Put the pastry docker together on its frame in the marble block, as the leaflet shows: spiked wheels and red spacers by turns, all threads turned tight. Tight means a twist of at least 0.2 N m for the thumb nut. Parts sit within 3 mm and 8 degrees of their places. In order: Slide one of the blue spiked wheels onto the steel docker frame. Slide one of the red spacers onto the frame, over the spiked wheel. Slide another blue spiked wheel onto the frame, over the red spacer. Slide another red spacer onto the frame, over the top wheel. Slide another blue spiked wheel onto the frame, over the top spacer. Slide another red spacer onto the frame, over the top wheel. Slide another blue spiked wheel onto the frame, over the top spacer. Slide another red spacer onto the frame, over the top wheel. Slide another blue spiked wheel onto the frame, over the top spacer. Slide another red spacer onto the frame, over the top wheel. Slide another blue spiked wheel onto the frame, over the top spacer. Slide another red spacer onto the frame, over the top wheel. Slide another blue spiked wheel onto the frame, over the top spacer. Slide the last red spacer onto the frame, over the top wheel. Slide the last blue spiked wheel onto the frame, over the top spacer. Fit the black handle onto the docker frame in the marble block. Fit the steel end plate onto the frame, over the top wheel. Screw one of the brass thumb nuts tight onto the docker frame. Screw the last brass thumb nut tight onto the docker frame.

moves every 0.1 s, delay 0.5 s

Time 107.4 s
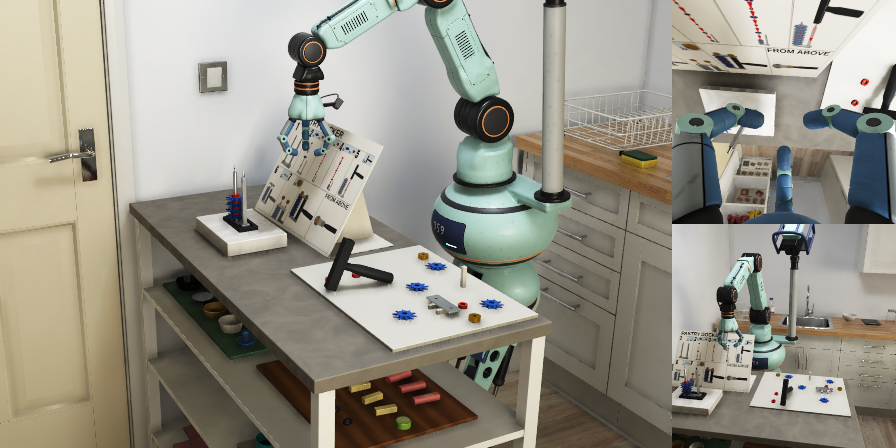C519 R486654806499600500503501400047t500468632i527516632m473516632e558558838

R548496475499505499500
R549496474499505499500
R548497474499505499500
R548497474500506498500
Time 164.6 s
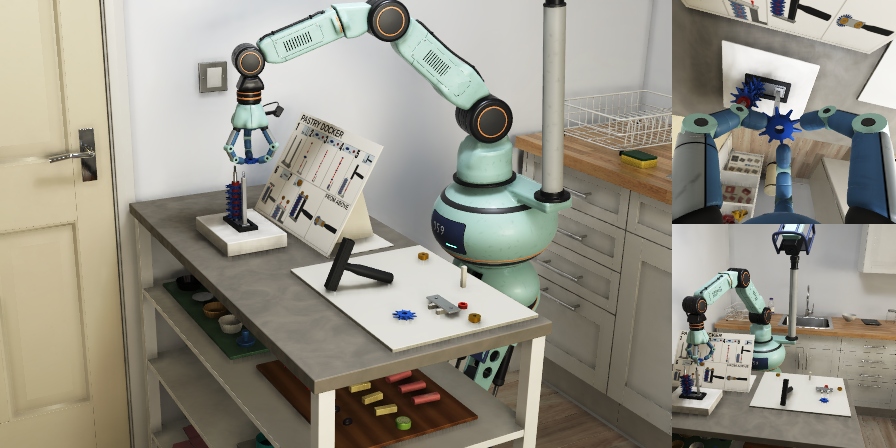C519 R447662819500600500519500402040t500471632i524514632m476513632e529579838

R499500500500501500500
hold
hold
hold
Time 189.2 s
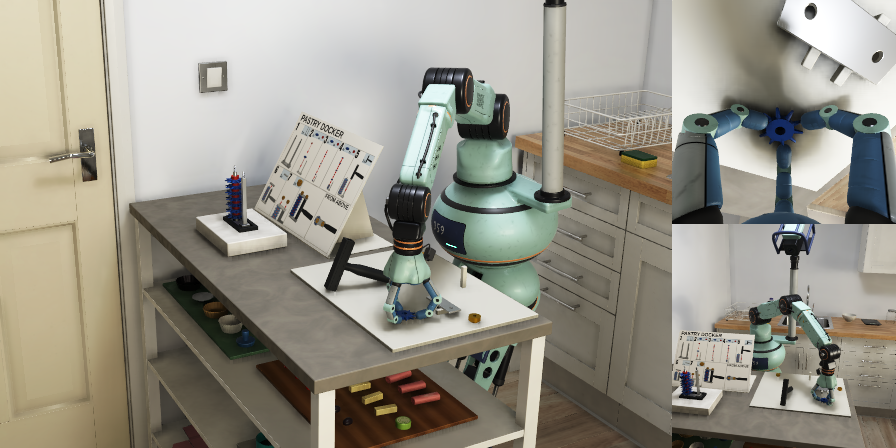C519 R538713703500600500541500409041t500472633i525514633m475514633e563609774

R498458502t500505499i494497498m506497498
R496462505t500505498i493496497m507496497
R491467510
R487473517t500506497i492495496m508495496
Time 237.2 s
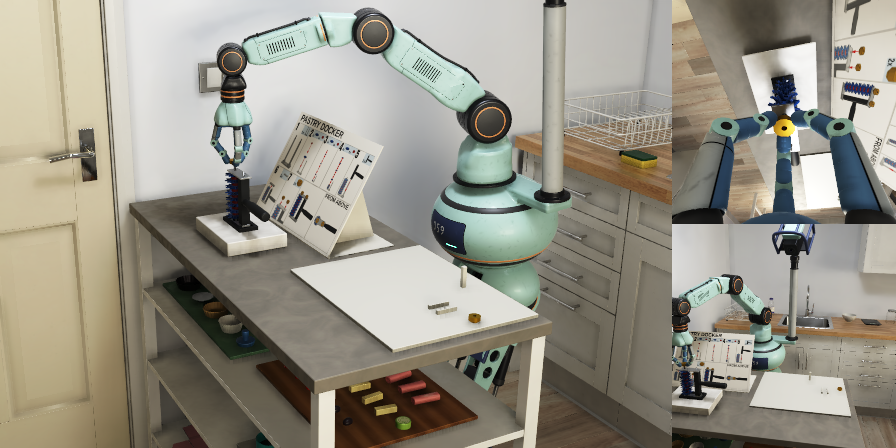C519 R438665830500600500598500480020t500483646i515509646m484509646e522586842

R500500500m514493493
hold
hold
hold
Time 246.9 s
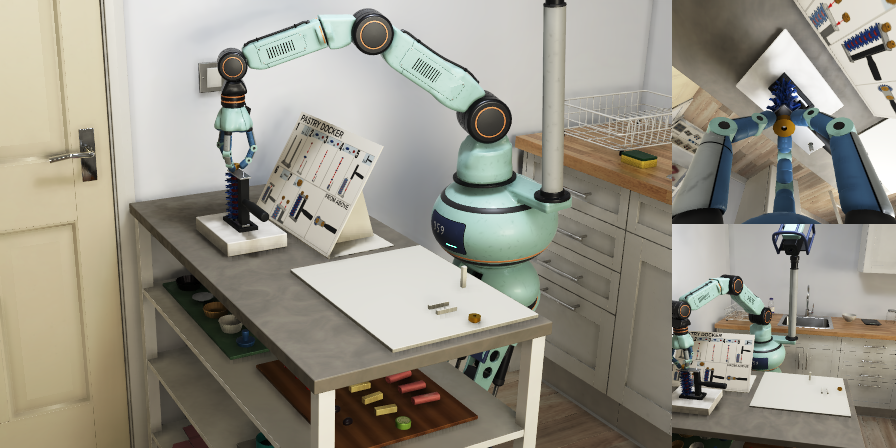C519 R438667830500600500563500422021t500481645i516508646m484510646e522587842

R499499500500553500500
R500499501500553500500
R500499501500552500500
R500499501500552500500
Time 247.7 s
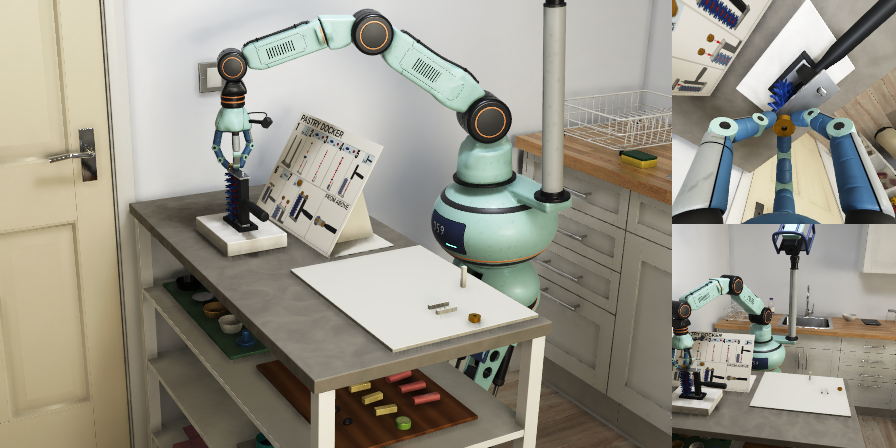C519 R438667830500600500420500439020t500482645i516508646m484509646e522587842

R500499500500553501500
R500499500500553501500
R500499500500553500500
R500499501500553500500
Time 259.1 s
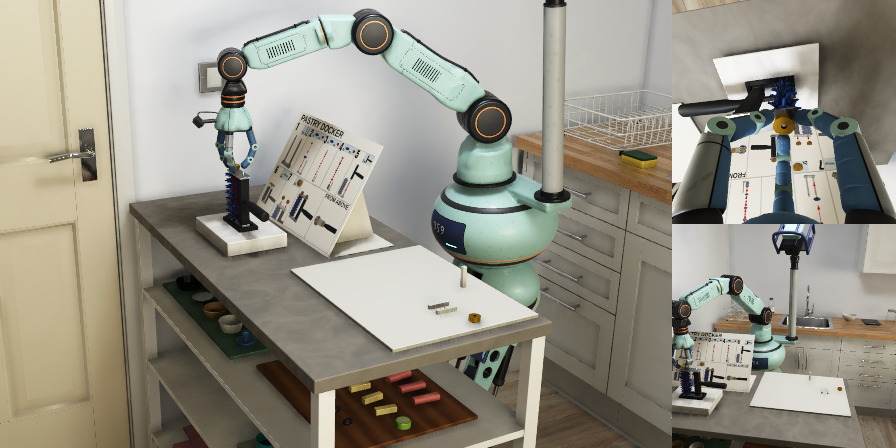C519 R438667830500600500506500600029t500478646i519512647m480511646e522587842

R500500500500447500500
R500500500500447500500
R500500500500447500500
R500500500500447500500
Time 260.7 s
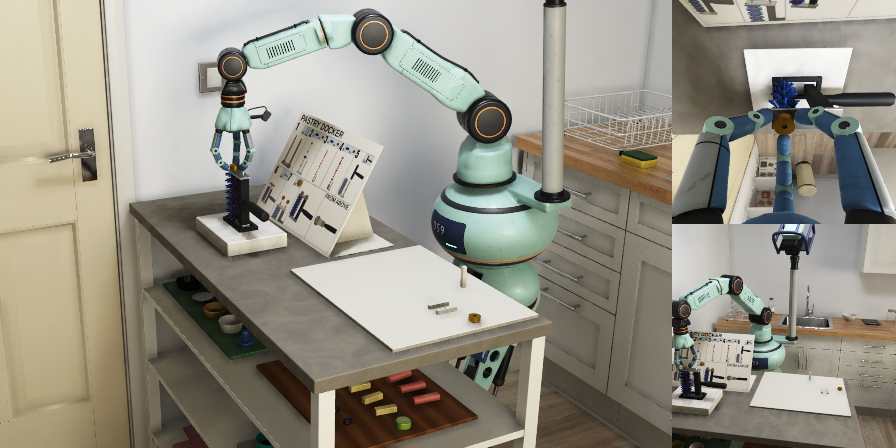C519 R438667830500600500505500400031t500477646i520512647m480511646e522587842

R500500500500450500500
R500500500500469500500
R500500500500488500500
hold
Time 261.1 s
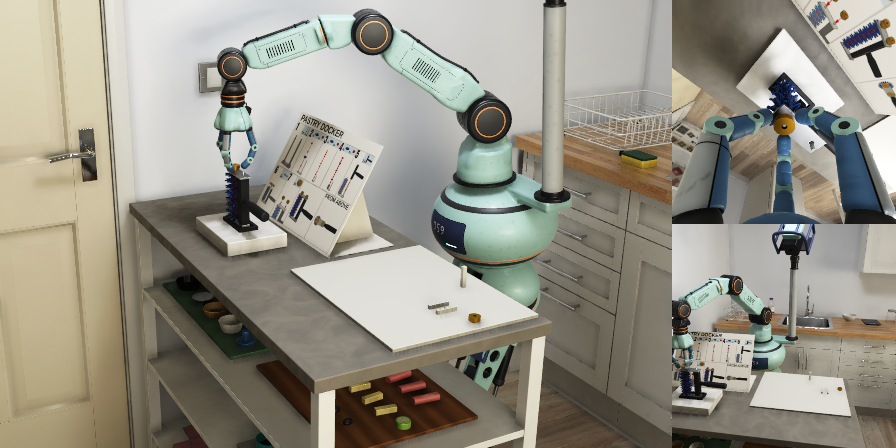C519 R438667830500600500576500435031t500477646i520512647m480511646e522587842

hold
R500500500500501500500t500505500i496498500m504498500
R500500500500503500500
R500500500500508500500i496498500
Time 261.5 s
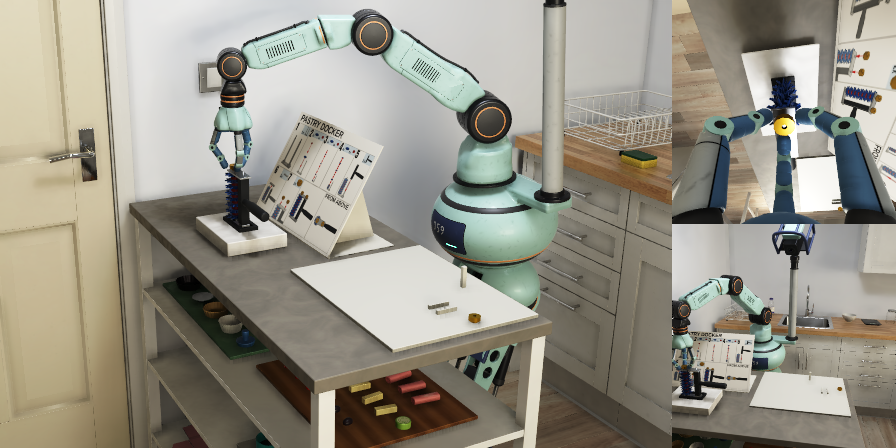C519 R438667830500600500599500487031t500477646i520512647m480511646e522587842

R500500500500516500500t500501499i497498499m502499499
R500500500500531500500t500504498i494496497m506496497
R500500500500545500500t500506497i491495495m509494495
R500500500500551500500t500507497
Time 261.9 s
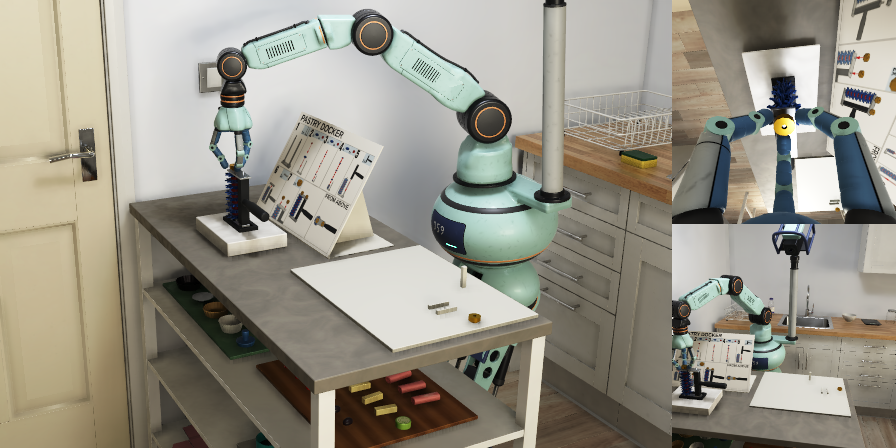C519 R438667830500600500599500487027t500479646i519511647m481511646e522587842

R500500500501552500500t500507497i490496495m509494496
R500500500501553500500t500508496i488495494m510494495
R500500500500552500500t500508496m510493495
R500499500500552500500
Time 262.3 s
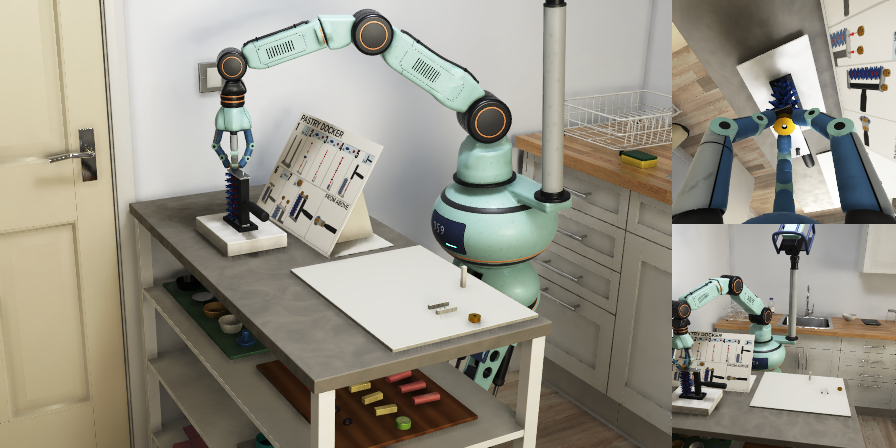C519 R438667830500600500588500453022t500481646i517508646m484510646e522587842

R500499500500553500500
R500500500500553500500
R500500500500553500500
R500499500500553500500
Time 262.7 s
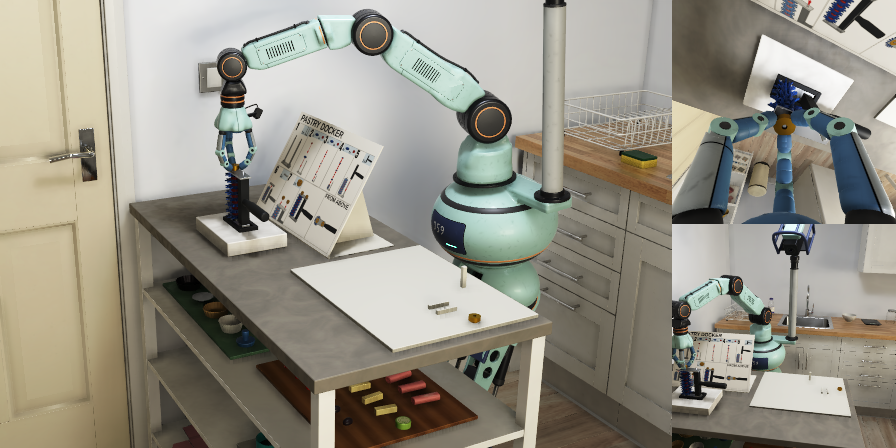C519 R438667830500600500528500404020t500482645i516508646m485509645e522587842

R500499500500552500500
R500500500500552500500
R500500500500553500500
R500499500500553500500
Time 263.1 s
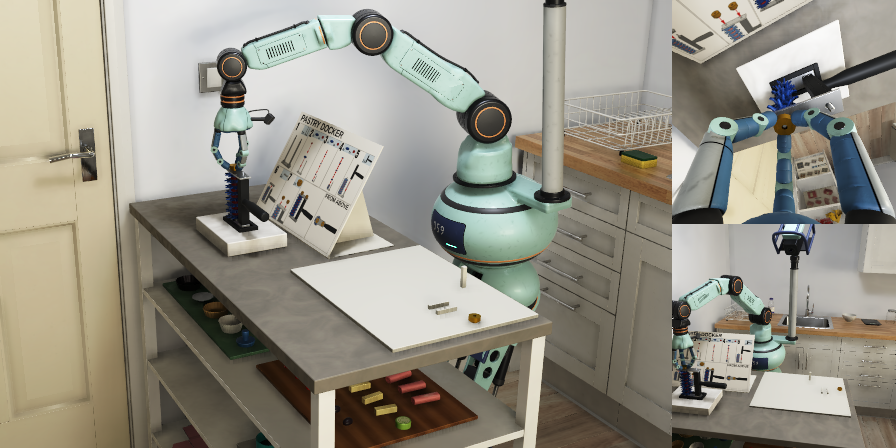C519 R438667830500600500450500414020t500482645i516508646m485509645e522587842

R500499500500553500500
R500500500500552500500
R500500501501552500500
R500499501501553500500
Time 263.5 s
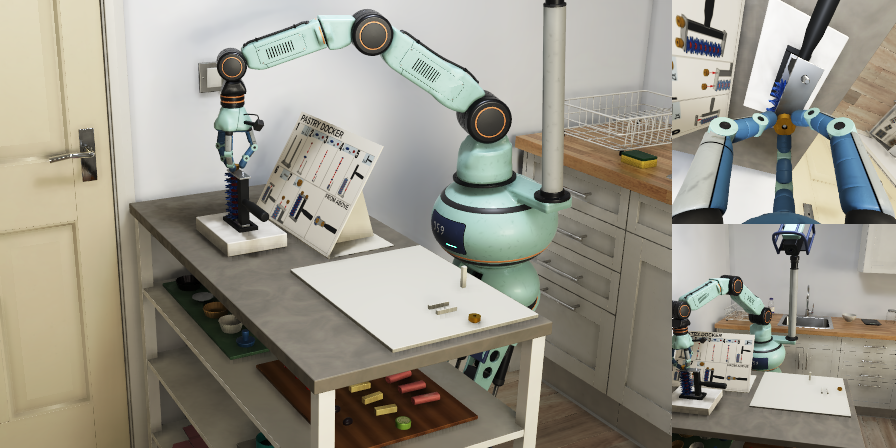C519 R438667830500600500403500476020t500482645i516508646m485509645e522587842

R500499500500553501500
R500500500500553501500i487496494
R500499501500552500500
R500499500500553500500
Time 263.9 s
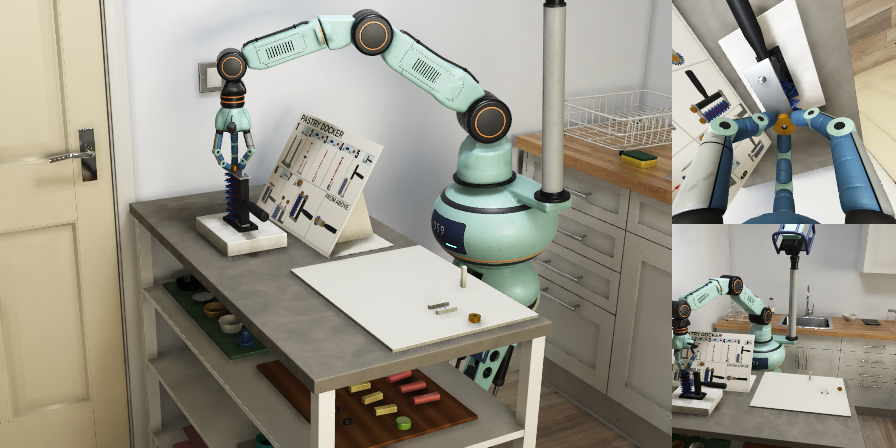C519 R438667830500600500415500552020t500482645i516508646m485509645e522587842

R500500500500552500500
R500499501500552500500
R500499501500553500500
R500500500501553500500
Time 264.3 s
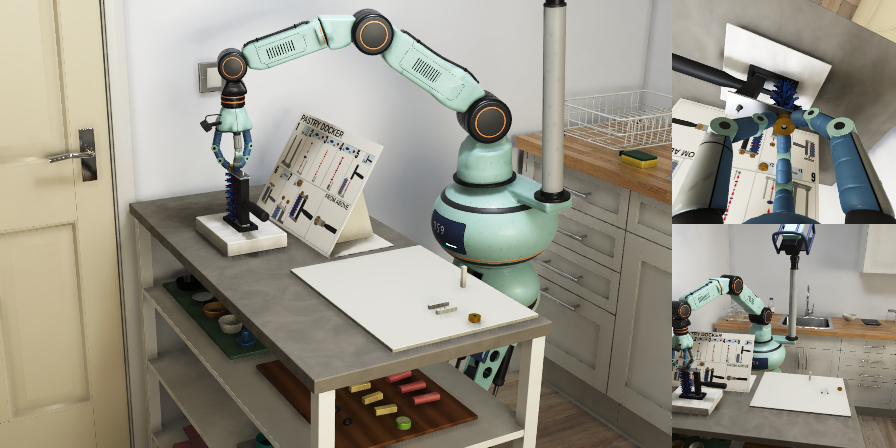C519 R438667830500600500480500598020t500482645i516508645m484509645e522587842

R500499500501549500500
R500499500500531500500
hold
Rt500507498i491496496m509495496
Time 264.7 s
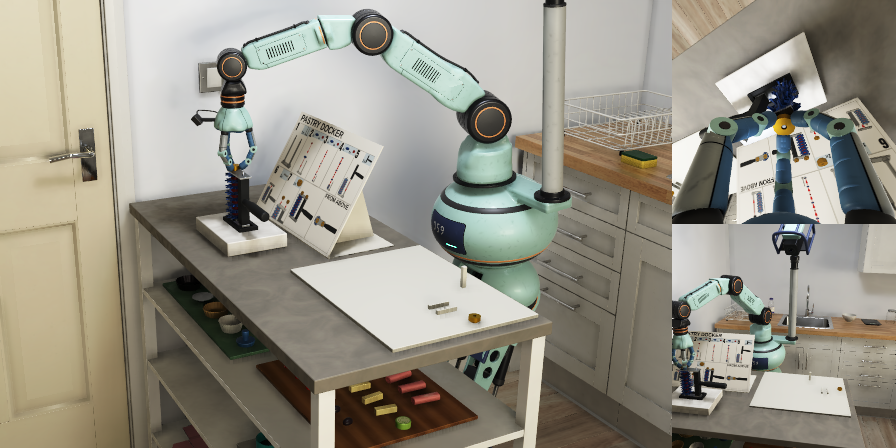C519 R438667830500600500556500583020t500482645i515509645m484508646e522587842

Rt500505498i493497497m507496497
hold
hold
R500500500500498500500t500503499i496498498m504498498
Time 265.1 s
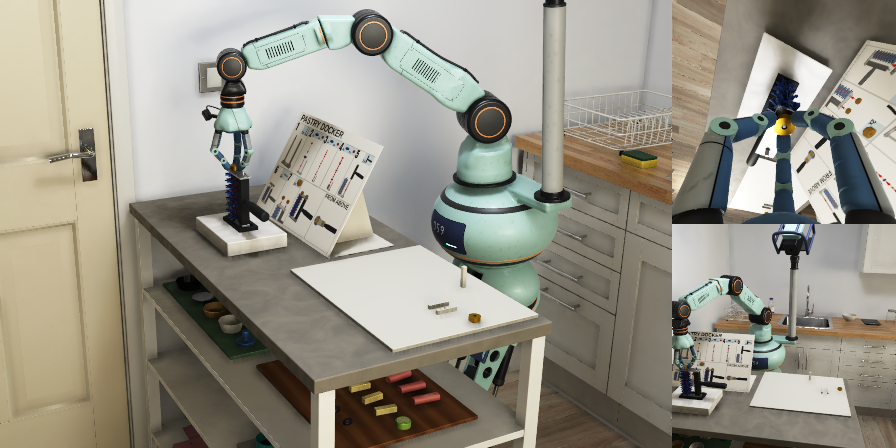C519 R438667830500600500592500539020t500482645i515509645m484508646e522587842

R500499500500492500500t500501500i499500500m501500500
R500499500500473500500t500498500i502501500m498501500
R500500500500455500500t500497500i503501500m498502500
R500500500500449500500
R500500500500448500500
R500500500500446500500t500499500i501501500m499501500
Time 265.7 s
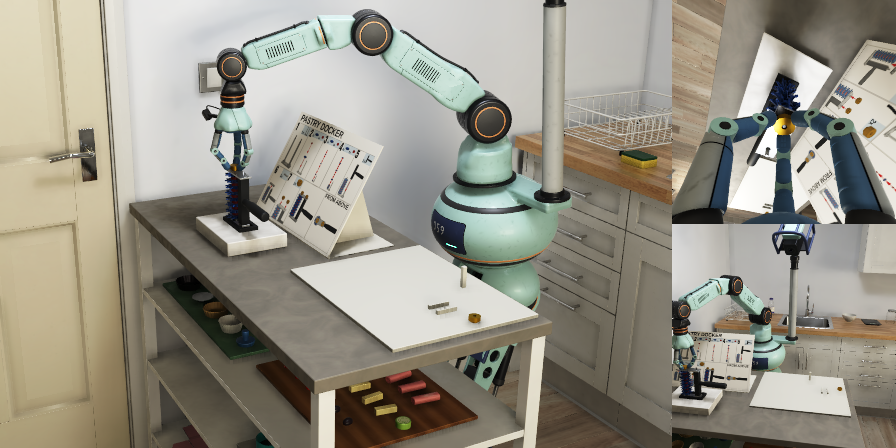C519 R438667830500600500591500540021t500482646i516509646m484509646e522587842

R501500500500446500500t500499500i501501500
R500500500500447500500m499501500
R500500500499448500500t500499501
R500500500499446500500t500499501
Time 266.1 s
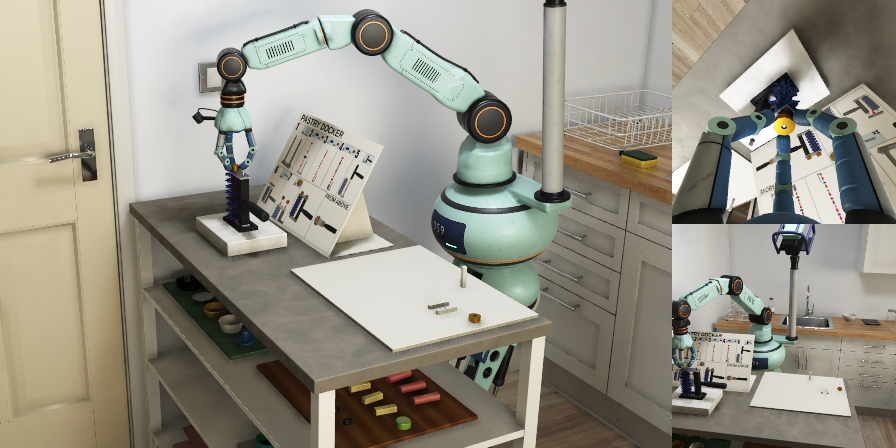C519 R438667830500600500555500584026t500479646i518510646m481510646e522587842

R500500501500446500500
R500500500500446500500i501501501
R500500500500446500500
R500500500500447500500
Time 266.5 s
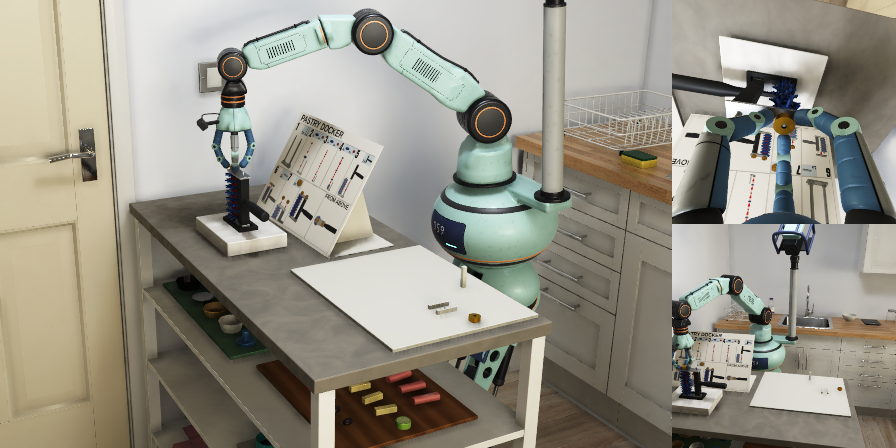C519 R438667830500600500477500597029t500478646i519511646m481511646e522587842

R500500500500447500500
R500500500500447500500
R500500500500447500500
R500500500500447500500
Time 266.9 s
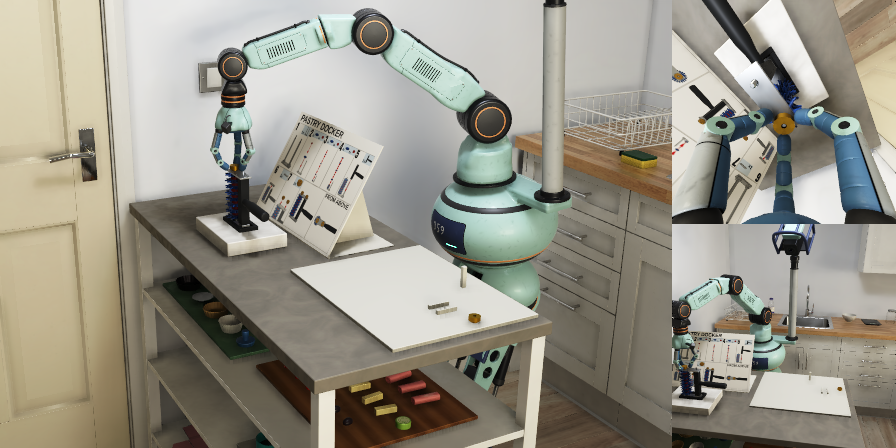C519 R438667830500600500413500549030t500477647i520511646m480512646e522586842

R500500500501447500500
R500500500501447500500
R500500500500447499500
R500500500500447499500
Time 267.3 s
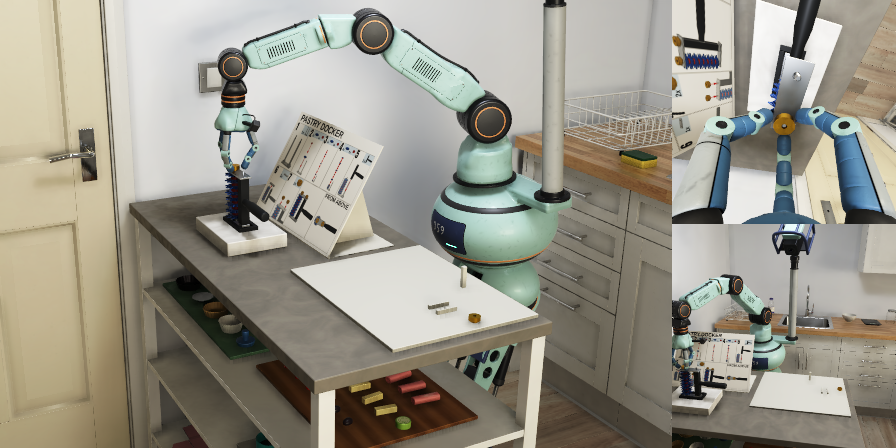C519 R438667830500600500404500471031t500477647i521512647m480512646e522586842

R499500500500446500500
R500500500500446500500
R500500500500446500500
R500500500500447500500
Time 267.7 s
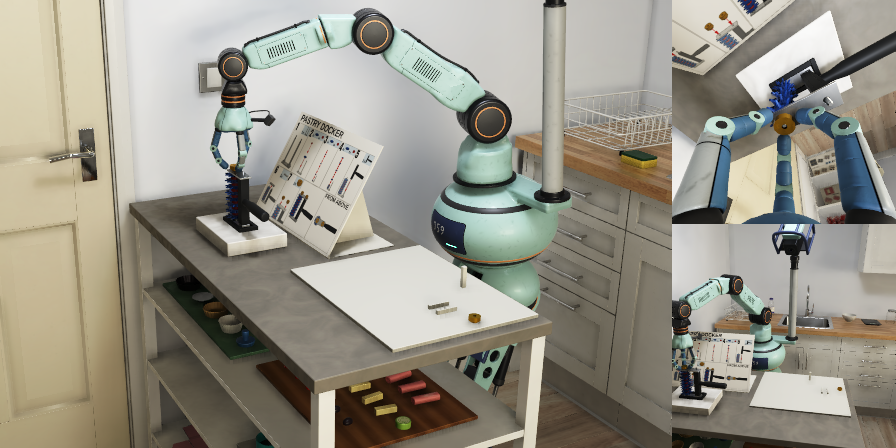C519 R438667830500600500456500410031t500477647i521512647m480512646e522586842

R500500500500448500500
R500500500500447500500
R500500500500450500500
R500500500500470500500
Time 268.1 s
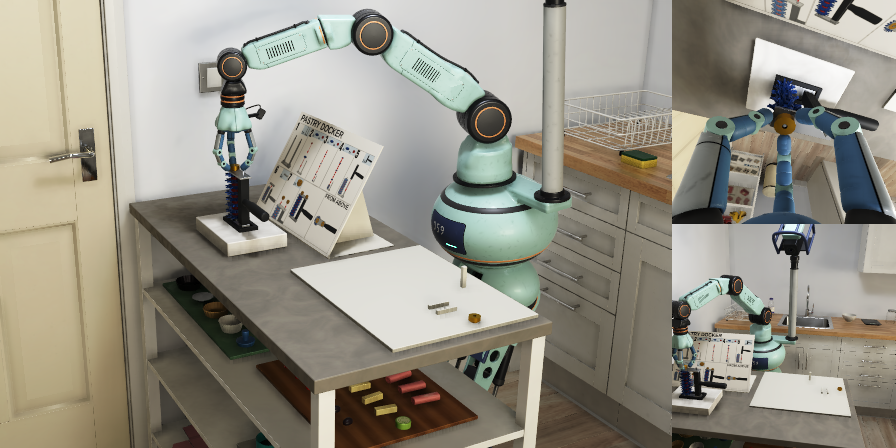C519 R438667830500600500535500406031t500477647i521512647m480512646e522587842

R500500500500489500500
hold
hold
Rt500506500i495497500m503498501
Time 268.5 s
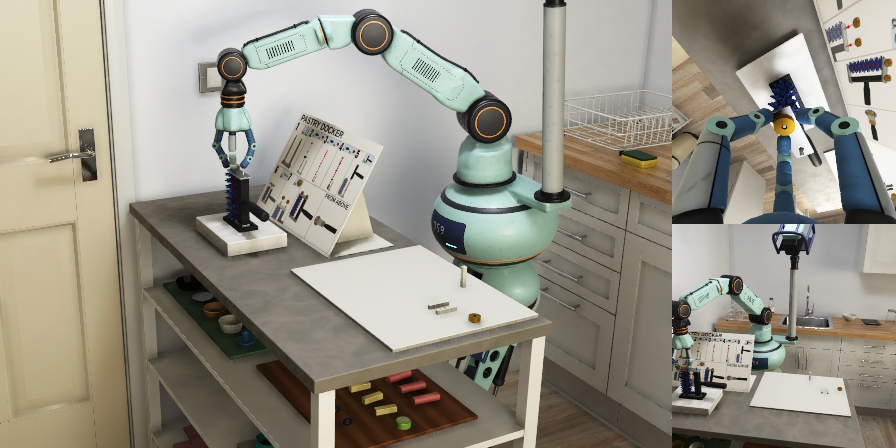C519 R438667830500600500592500461031t500477647i521512647m480512646e522587842

R500500500500502500500
R500500500500508500500i495497499m504498500
R500500500500515500500t500505500i495497500m505497500
R500500500500529500500t500505498i494496497m507496497
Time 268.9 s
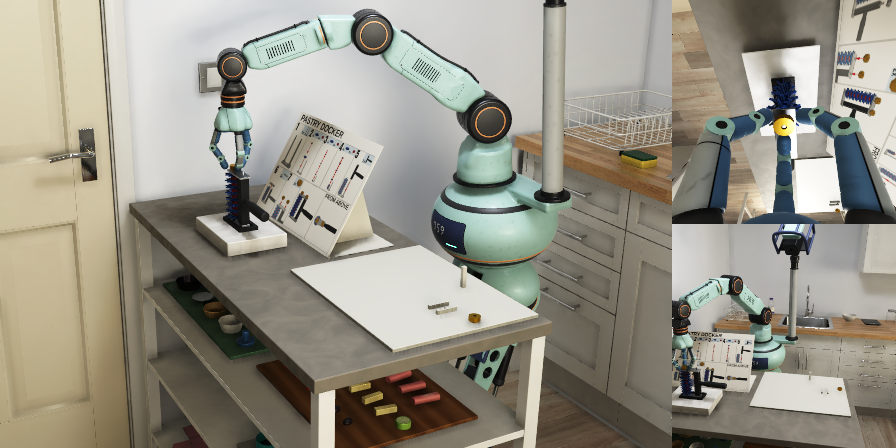C519 R438667830500600500599500488031t500477647i521512647m480512646e522587842

R500500500500542500500t500510495i488494494m512492494
R500500500500548500500t500512493i483492490m515491491
R500500500500549500500
R501499500500549500500t500514493i481490489m517490490
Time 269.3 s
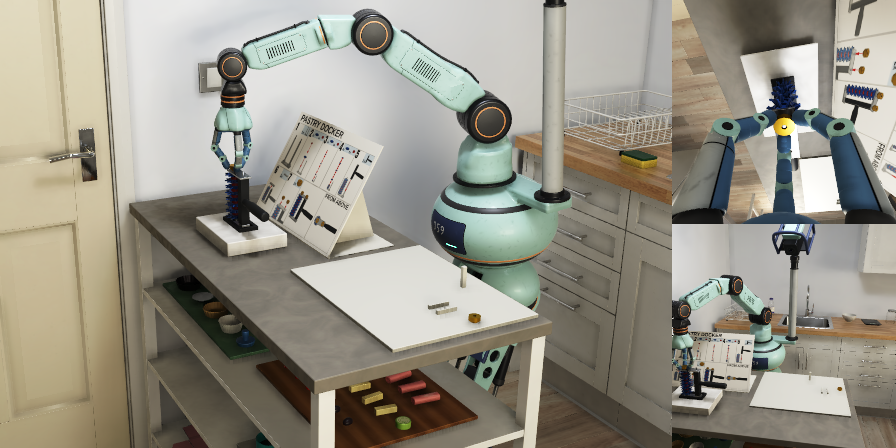C519 R438667830500600500598500479023t500481647i517510647m482511647e522587842

R501499500500548500500t500516492i479489487m519489488
R500499499500549500500i478488487m520489488
R500499499500549500500
R500499500500549500500
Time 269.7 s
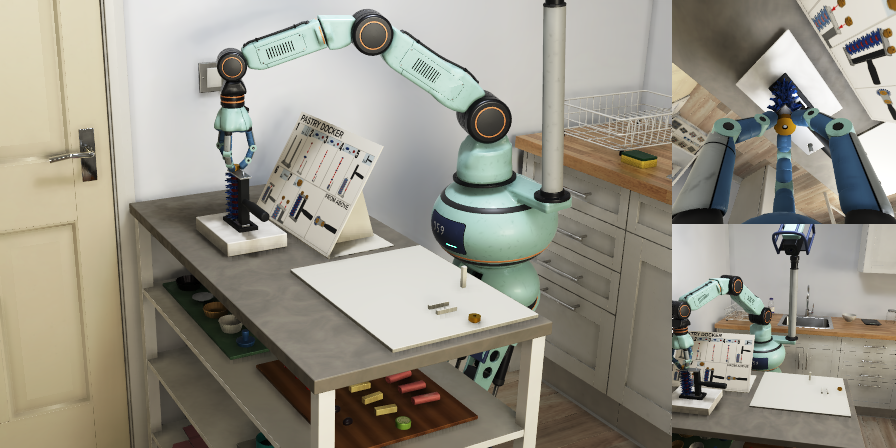C519 R438667830500600500567500425019t500483646i516509647m484509647e522587842

R500499500500549500500
R500499500500549500500
R500499500500549500500
R500499500500549500500
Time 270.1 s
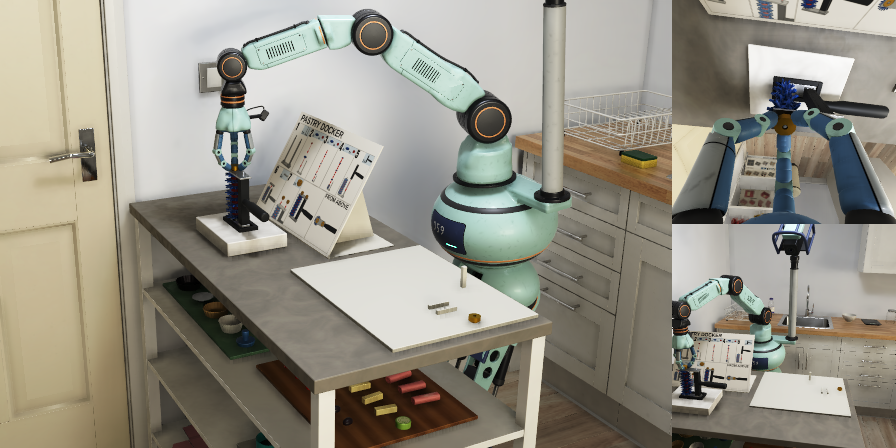C519 R438667830500600500499500400019t500484646i516509646m485509646e522587842

R500499500500549500500
R500499500500548500500
R500499500501547500500
R500499501501542500500
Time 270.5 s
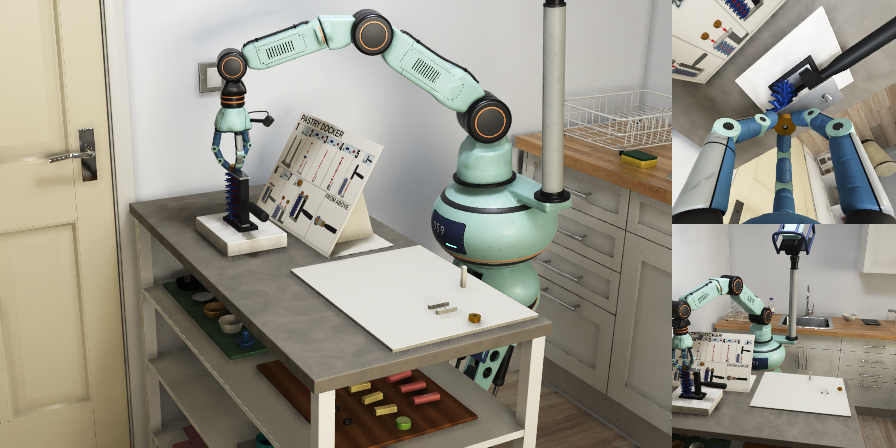C519 R438667830500600500432500427019t500484646i516509646m485509646e522587842

R500499501500535501500
R500499501500532501500t500514493i480491488m516491490
R500499500500531500500t500512494i482492490m514492492
R500499500500531500500t500511495i483493491m513493493
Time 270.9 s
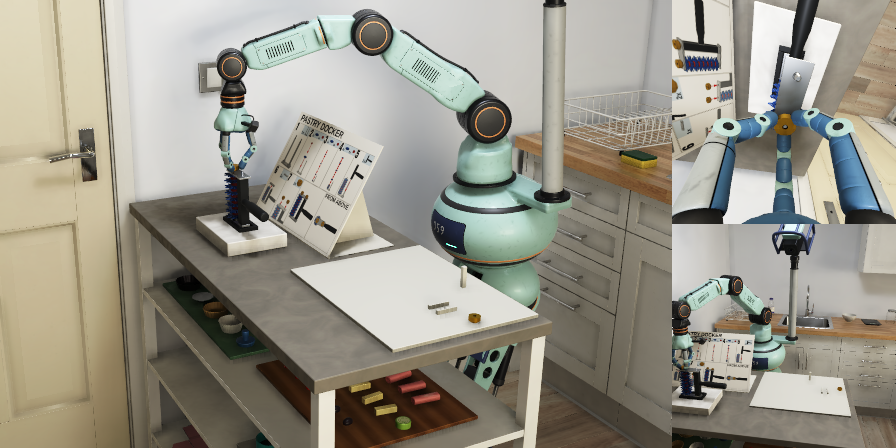C519 R438668830500600500400500492019t500484646i516509647m485509646e522587842

R500499500500532500500t500512494i482492490m514492492
R500499501500532500500t500511495i482493491m512492493
R500499501500532500500
R500499501500532500500t501512494i480494490m512490492
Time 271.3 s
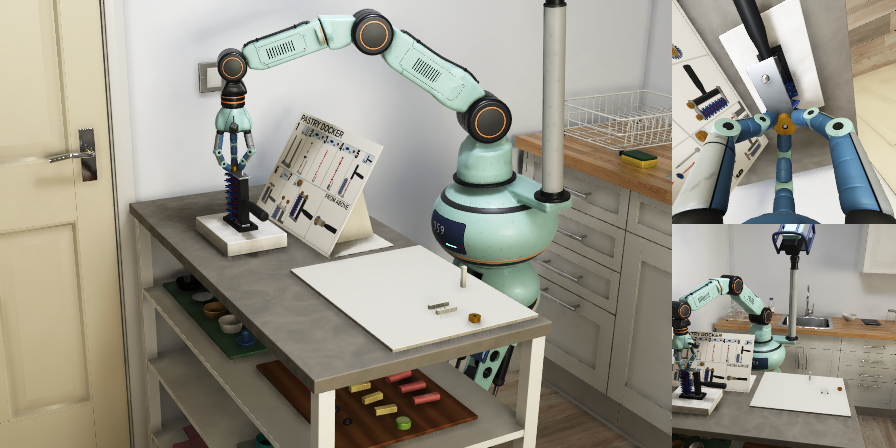C519 R438668830500600500411500545019t500483646i516508647m485509646e522587842

R500499500500530500500t501514493i478493488m514488491
R500499500500522500500t501512494i482497491m513487491
R500499501500515500500t501512494i483499492m513485491
R500499501500511500500t501513494i480500491m514483490
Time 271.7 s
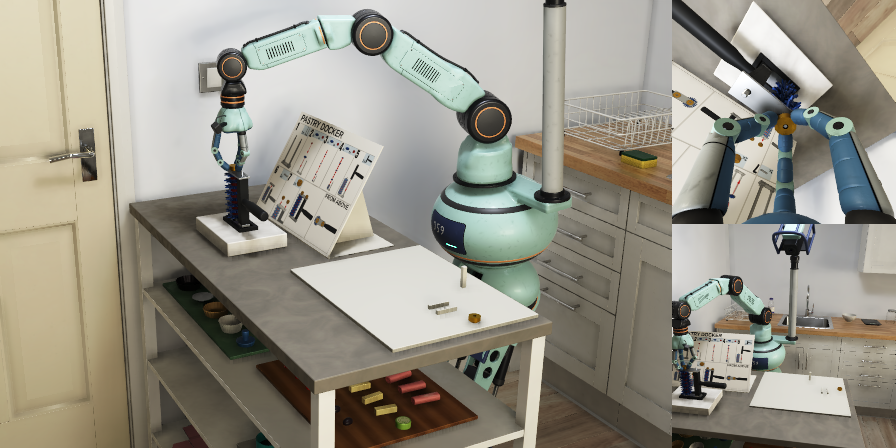C519 R438668830500600500442500581019t500483646i517507647m486510646e522587842

R500499500501511501500t501515492i478499489m516481487
R500499500501511501500t501516492i477499488m517480487
R500500500499496499500t501516492m516479487
Rt501515492i476500488
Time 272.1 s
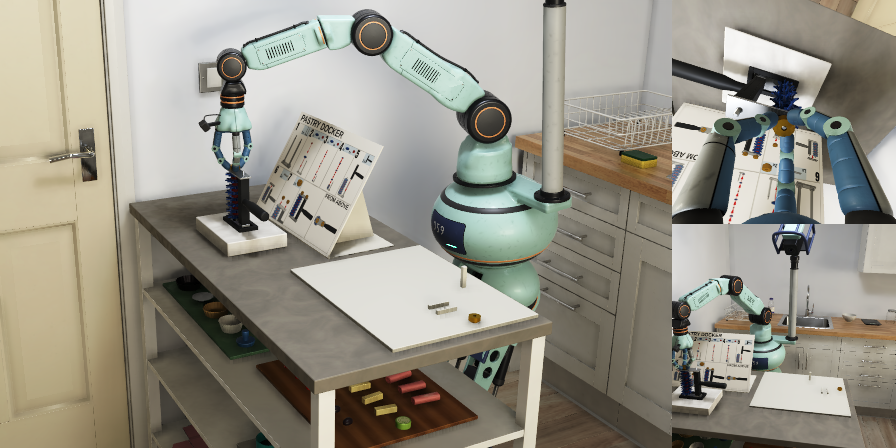C519 R438668830500600500476500597018t500484646i515504645m486513646e522587842

R500500501500497500500
hold
Rt501515492i477500489m517479486
hold
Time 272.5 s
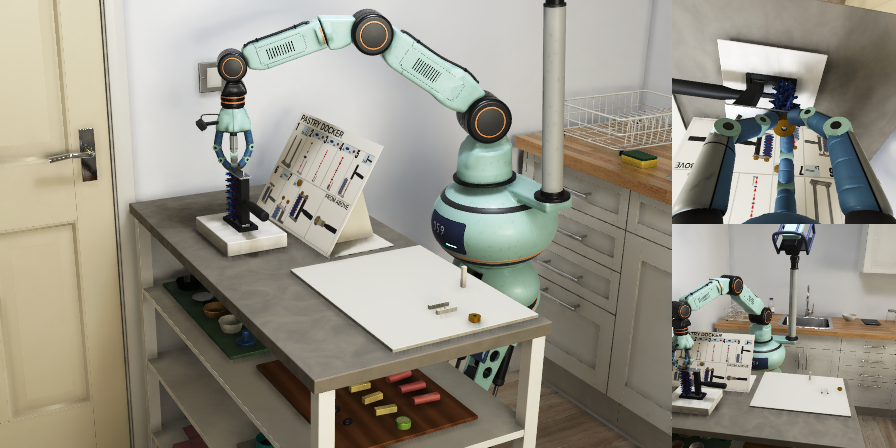C519 R438668830500600500489500599018t500484646i515504645m486513646e522587842

R500499501500502500500
R500499500500506500500t501515492i477501489m517479486
R500500500500508500500
R500500500500509500500
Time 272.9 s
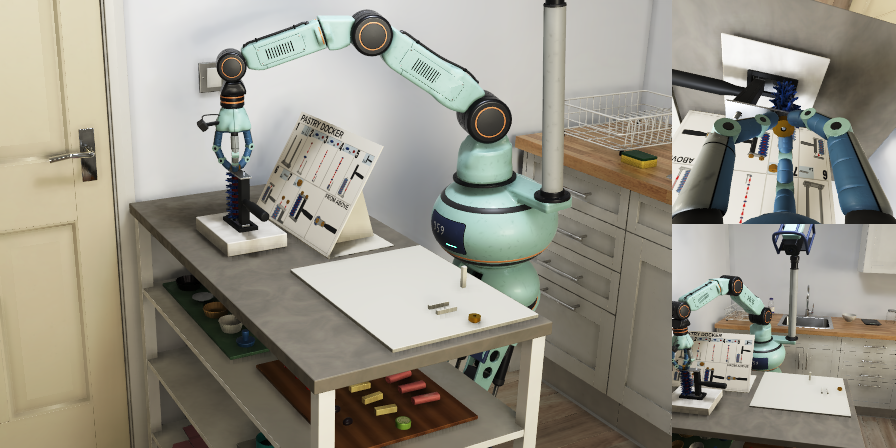C519 R438668830501600500482500598018t500484646i514505645m484511646e521587842

R500500501500509500500t501515492i477502489m517478485
R500500500500509500500
R500499500500508500500
R500499500500506500500
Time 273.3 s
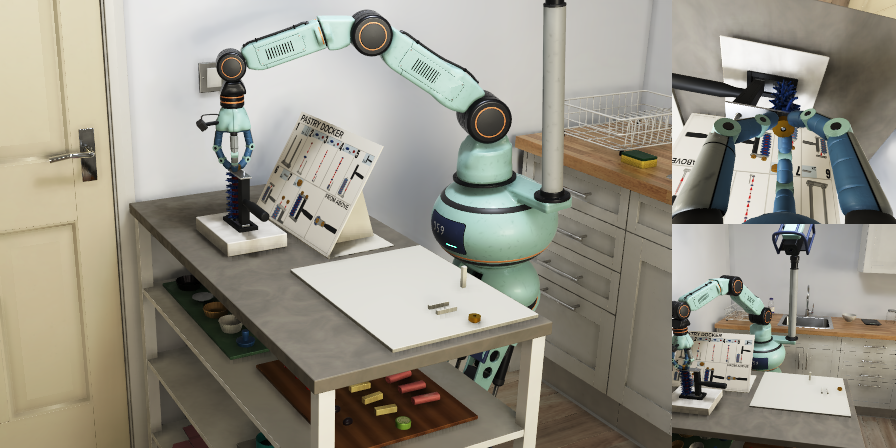C519 R438668830501600500488500599018t500484646i513506645m483511647e521587842

R500500500500504500500t501515493i478502490m518477486
R500500500500504500500
R500500500500500500500
hold
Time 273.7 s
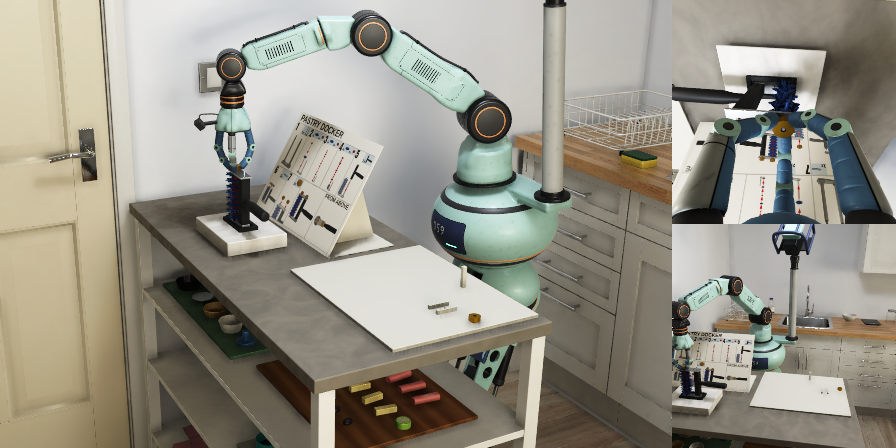C519 R438668830501600500500500600018t500485645i513506645m483511646e521587842

hold
hold
hold
Rt500513493i481498491m520482486
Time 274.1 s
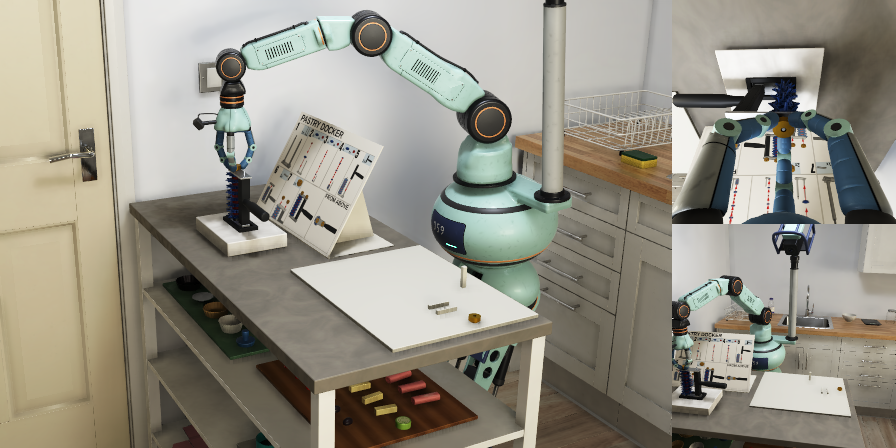C519 R438668830501600500505500600018t500485646i513507645m482511647e521588842

Rt500506497i492499497m509491495
Rt500499500i500501500m499500500
Rt500497500i502502500m498501500
Rt500496500i503503500m496502500
Rt500486500i512509500m489506499
Rt500486500i514510500m490505499
Rm495503500
Rt500496500i505503500
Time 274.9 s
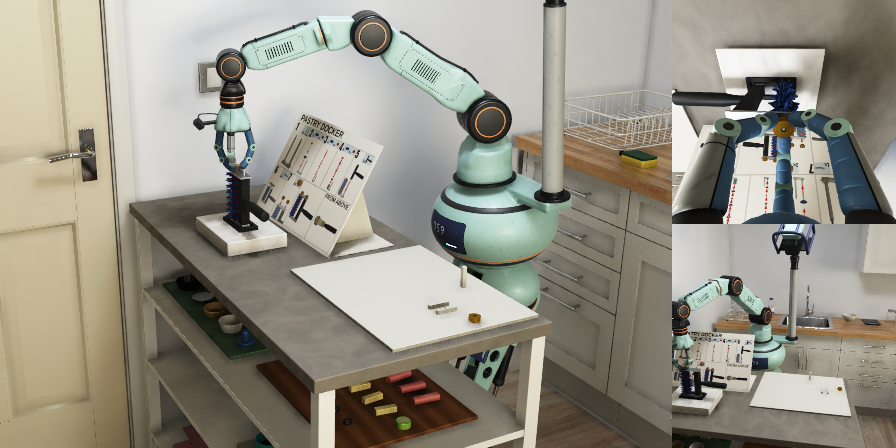C519 R438668830501600500503500600019t500484646i514506646m481511647e521588842

Ri501500501
Rt500500501i499499501m501500500
hold
R500499500
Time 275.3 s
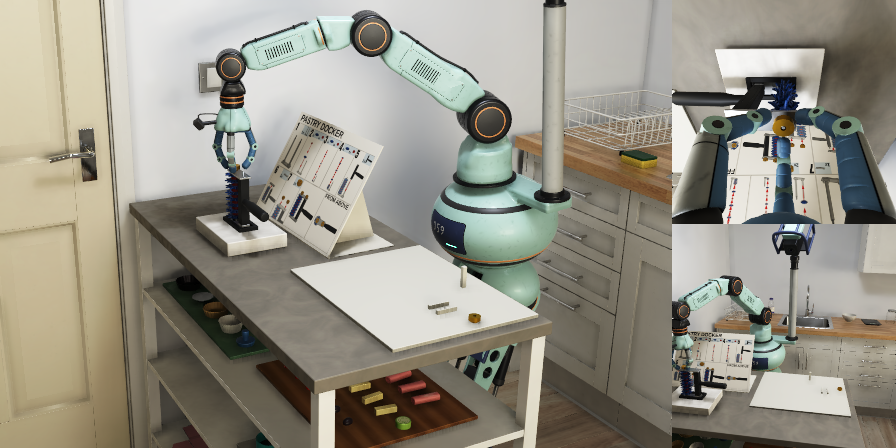C519 R438668830501600500503500600041t500472646i523513646m473515646e521588842

R501493499
R503485498
R507480493500499500500
R512481487500498500500
R519487480500493500500
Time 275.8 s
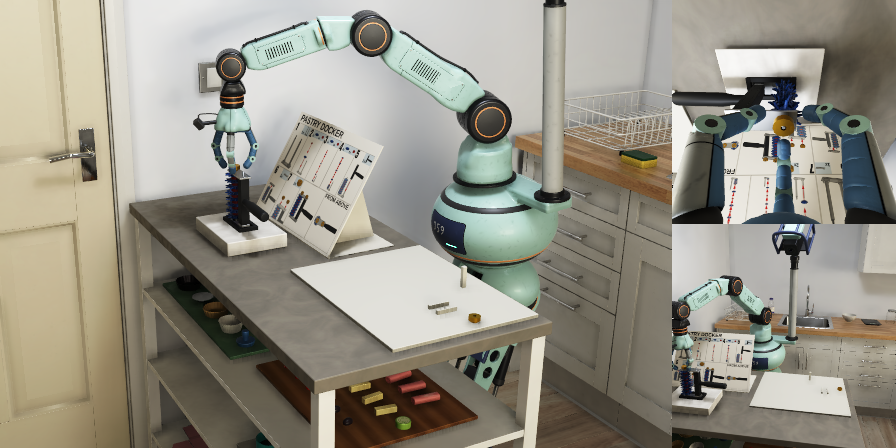C519 R438668830501600500504500600048t500468647i528516647m472516647e521588842

R525493475500487500500
R529500471500478500500
R531506469500469500500
R530509470500464499500
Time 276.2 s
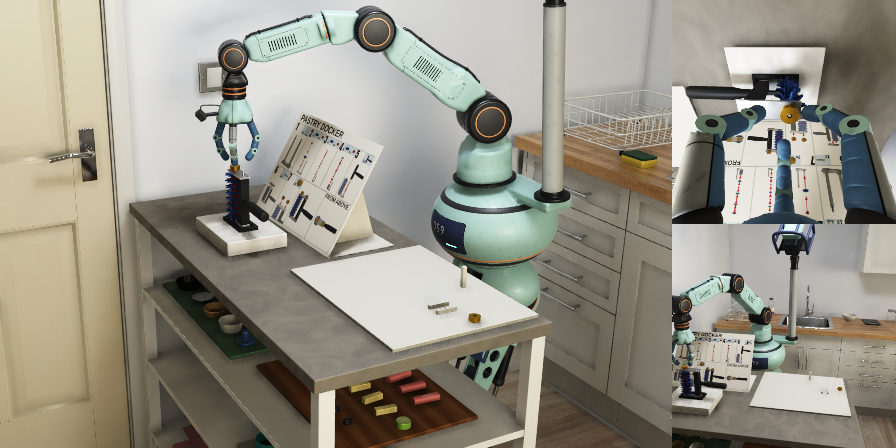C519 R440661828501600500503500600048t500468647i527516647m472516647e523585842

R528508472500463499500
R527508473500462500500
R527508474500463500500
R527508473499463499500
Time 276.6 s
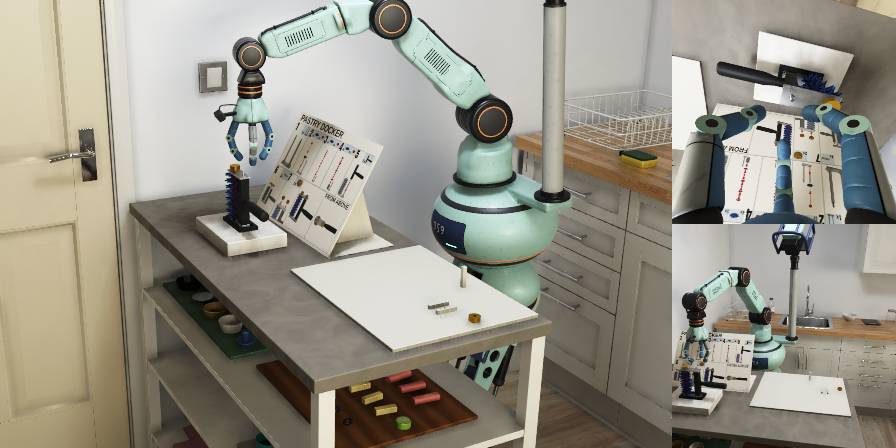C519 R451659817500600500476500597048t500468647i527516647m472516647e532576838

R526508473499463499500
R526508473500463499500
R527509473500462500500
R527508473500462500500
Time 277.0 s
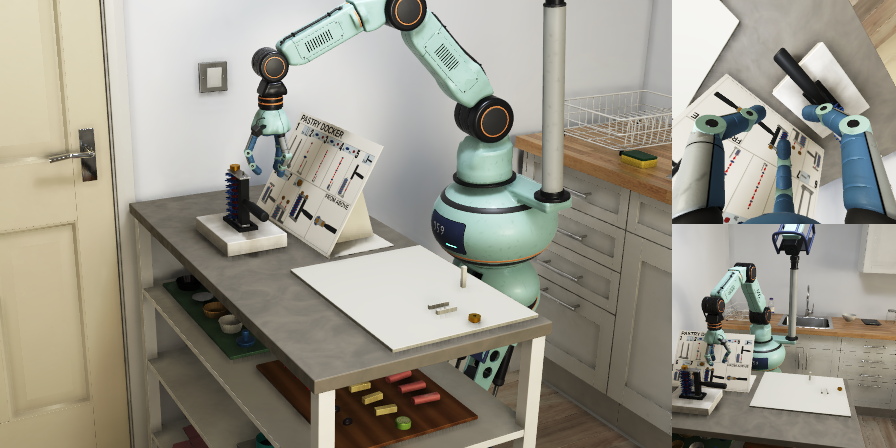C519 R464663804500600501427499569048t500468647i527516647m472516647e539571833

R526508474500463499500
R526508474500463499500
R527509473499462500500
R527508474499463499500
